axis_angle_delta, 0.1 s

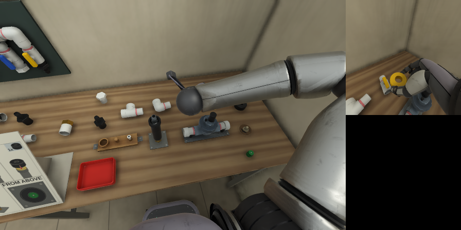R 497 -141 205, 58 22 -78, 36 -93 0, 24, tips 13 12 104, 13 60 106, 5 38 52, -8 36 47. Base. Head -9 55. Camera 121 -13 624, 56 -9 -82, -16 -99 0

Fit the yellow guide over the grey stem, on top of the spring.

position: -5.2 5.5 1.2; rotation: 0.01 0.02 1.00 3.5; gripper: 0.9; thumb: 0.1 1.5 -0.3; index: 0.1 -1.4 -0.3; middle: 0.0 0.0 0.0; ring: 0.0 0.0 0.0
